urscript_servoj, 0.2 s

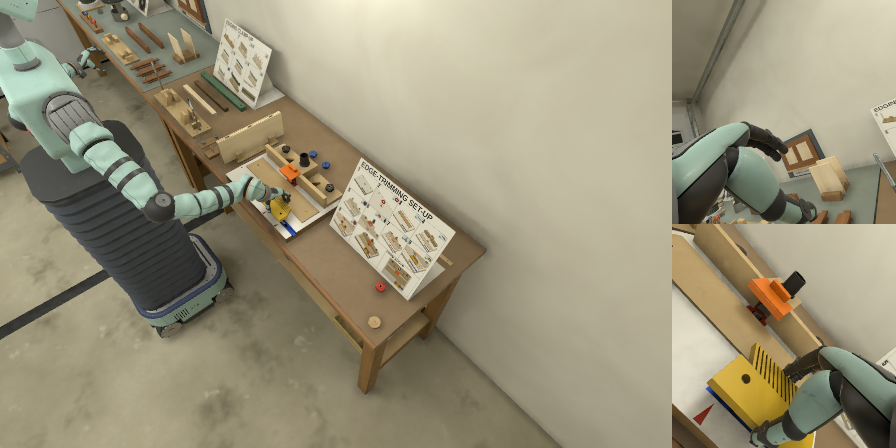R joints 9 57 -24 78 65 -40 18, 439 -475 80, 0 -1 -100, 100 1 0, 62, tips 12 3 105, 17 78 107, 3 77 106. L joints -30 18 46 106 102 -23 -35, 252 618 253, 78 14 -61, -46 -54 -71, 60, tips 12 -3 104, 18 -76 105, 4 -76 105. Torso joints 407. Base. Camera 18 -1332 1182, 39 47 -80, 77 -64 0
servoj([0.1510, 1.0034, -0.4185, 1.3658, 1.1408, -0.7042, 0.3079]) # right
rq_move(58) # right
set_thumb([0.012, 0.003, 0.105]) # right
set_index([0.017, 0.078, 0.107]) # right
set_middle([0.003, 0.077, 0.106]) # right
servoj([-0.5193, 0.3108, 0.7994, 1.8431, 1.7764, -0.4054, -0.6063]) # left
rq_move(64) # left
set_thumb([0.012, -0.003, 0.104]) # left
set_index([0.018, -0.076, 0.105]) # left
set_middle([0.004, -0.076, 0.105]) # left
set_torso([0.407])
set_base([0.000, 0.000, 0.0000])

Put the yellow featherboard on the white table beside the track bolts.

servoj([0.1619, 0.9814, -0.4344, 1.3301, 1.1352, -0.6860, 0.2761]) # right
rq_move(106) # right
set_thumb([0.013, 0.034, 0.102]) # right
set_index([0.016, 0.062, 0.108]) # right
set_middle([0.004, 0.061, 0.104]) # right
rq_move(63) # left
set_thumb([0.013, -0.003, 0.104]) # left
set_middle([0.003, -0.077, 0.105]) # left
